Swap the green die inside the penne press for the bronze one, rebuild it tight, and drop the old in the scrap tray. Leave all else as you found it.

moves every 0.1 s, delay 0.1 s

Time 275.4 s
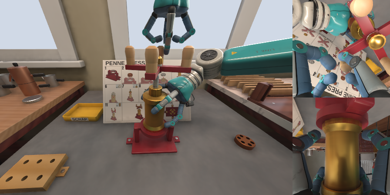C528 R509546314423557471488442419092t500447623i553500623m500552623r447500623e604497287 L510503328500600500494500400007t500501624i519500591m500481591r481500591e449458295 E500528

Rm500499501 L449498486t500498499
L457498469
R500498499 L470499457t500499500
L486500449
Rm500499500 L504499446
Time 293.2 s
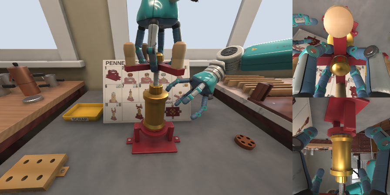C528 R530544322424558471487442419105t500441623i559500623m500559623r441500623e613494283 L505511312500600499470499405030t500520622i524500623m500477623r480500622e435466298 E500528

Lt500467473i452500453m500548453r543500457
hold
hold
L502497500500478500500
L502497500500455500500
L502497500501447500500
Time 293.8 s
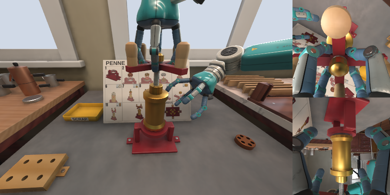C528 R530544322424558471487442419105t500441623i559500623m500559623r441500623e613494283 L505511312500600499492499400029t500519621i523500623m500477622r481500621e435466298 E500528

L502497501501447500500
L502497501500447500500
L501497501500446500500
L501497501500446500500m501548453r542499458
L500498500500447500500t500468474i452499452m501548452r542499458
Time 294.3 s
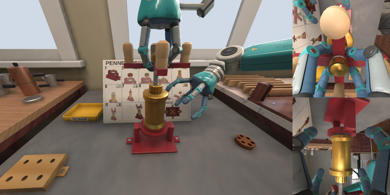C528 R530544322424558471487442420105t500441623i559500623m500559623r441500623e613494283 L505511312500600500580500440028t500518621i523500623m500477623r481500621e435464298 E500528

L500498499500448500500i452499452m501548452r542499458
L500498499500447500500i452499452m501548452r542499458
L500498500500447500500i452499452m501548452r542499458
L500498500500448500500i452499452m502548452r542499458
L500498499500448500500i452499452m502548452r542498458
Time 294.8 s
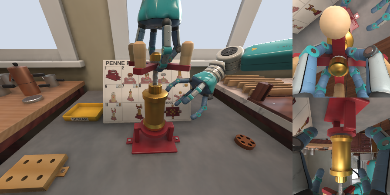C528 R530544322424558471487442419105t500441623i559500623m500559623r441500623e613494283 L506511312500600500594500535028t500518621i523500623m500477623r481500621e435462298 E500528

L500498499500447500500i452499452m502548452r542498459
L500498499500447500500i452499452m502548452r542498459
L500498499500447500500t501468475i452499452m502548452r542498459
L500498499500448500500t501468475i452499452m502548452r542498459
L499498499500447500500t501468475i452498452m502548452r542498460e499499500
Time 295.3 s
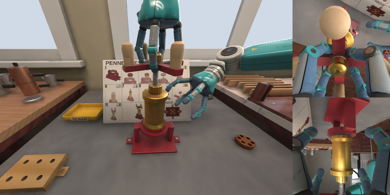C528 R530544322424558471487442419105t500441623i559500623m500559623r441500623e613494283 L506511312500600500521500598028t500518621i523500623m500477623r481500621e436460297 E500528

L499498499501448500500t501468475i452498451m502548451r542498459
L500498499501448500500t501468475i452498451m502548451r542498459
L500498499500447500500t501468475i452498451m502548451r542498460
L499498499500447500500t501468475i452498451m502548451r542498460
L499498499500448500500i452498451m502548451r542498460
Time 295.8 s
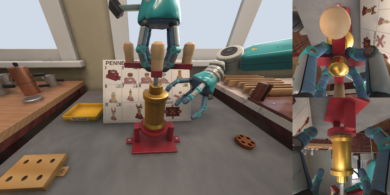C528 R530544322424558471487442419105t500441623i559500623m500559623r441500623e613494283 L506511312500600500437500577028t500518621i523500622m500477623r481500621e436459297 E500528

L500498499500451500500i452498451m502548451r542498460
L500498499500469500500t501468476i452498451m502548451r542498461
Lt501469476i452498451m502548451r542498461
Lt501469476i452498451m502548451r542498461
Lt501469476i452498451m502547451r542498461
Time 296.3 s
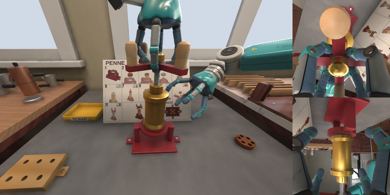C528 R530544322424558471487442419105t500441623i559500623m500559623r441500623e613494283 L505511312500600499402500521028t500518621i523500623m500477623r481500621e435457297 E500528

L500498498501500500500t501469476i452498451m502547451r542497461
Lt501469477i452498451m502547451r542497462
L500497499t501469477i452498451m502547451r541497462
L500496499t501469477i452498451m502547451r541497462
L500494499t501469477i452498451m502547451r541497462
L500492498t501469477i452498451m502547451r541497462
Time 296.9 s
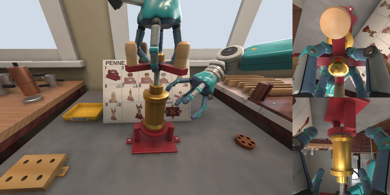C528 R530544322424558471487442420105t500441623i559500623m500559623r441500623e613494283 L505511312500600500402500521029t500519621i523500623m500477623r481500621e435457297 E500528

L500490499t501469477i452498450m503547450r541497462
L500489499t501469477i452498450m503547450r541497462
L500491499t501469477i452498450m503547450r541497462
L501490499t501469477i452498450m503547450r541497463
Lt501469477i452498450m503547450r541497463
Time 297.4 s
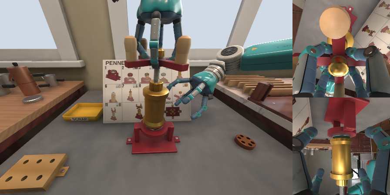C528 R530544322424558471487442420105t500441623i559500623m500559623r441500623e613494283 L505509312500600500402500521029t500519621i523500623m500477623r481500621e435455296 E500528

L500494498t501470478i452498450m503547450r541497463
Lt501470478i452498450m503547450r541497463
Lt501470478i452498450m503547450r541497464
Lt501470478i452498450m503547450r541497464
Lt501470478i452498450m503547450r541496464
R504495500505497498500t500507500i493500500m500493500r508500500 L500490499t501470478i452497450m503547450r541496464
